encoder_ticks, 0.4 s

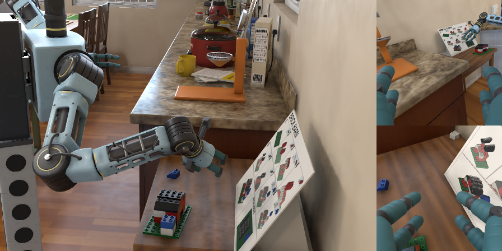R joints -37 39 55 117 95 -79 39, 366 -437 137, 60 45 -65, 59 -80 -1, 45, tips 18 -31 131, 19 30 131, -19 30 131, -19 -30 131. L joints 30 128 -80 120 23 79 117, 283 339 242, 42 -91 -7, -89 -40 -21, 112, tips 19 66 131, 19 -66 131, -19 -66 131, -19 66 131. Torso joints 631. Base. Camera -182 -1474 682, 40 85 -35, 91 -41 3
1624,2492,2679,3379,3132,1148,2497,45,18,-31,131,19,30,131,-19,30,131,-19,-30,131,2393,3501,1135,3409,2307,2944,3381,112,19,66,131,19,-66,131,-19,-66,131,-19,66,131,631,0,0,2048

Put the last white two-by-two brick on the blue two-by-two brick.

1754,2624,2441,3428,2903,1353,2858,45,18,-31,131,19,30,131,-19,31,131,-19,-30,131,2393,3501,1135,3409,2307,2945,3381,112,19,66,131,19,-66,131,-19,-66,131,-19,66,131,631,0,0,2048
